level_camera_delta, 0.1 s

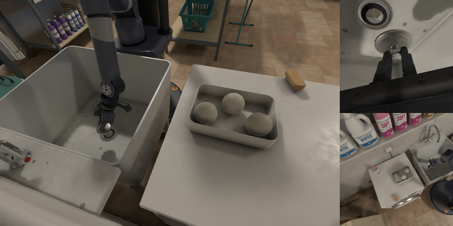R -338 605 401, -48 85 -22, 41 0 -91, 19. Camera 732, -3 79 61, 100 4 0

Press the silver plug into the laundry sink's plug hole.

R497533509500503500481
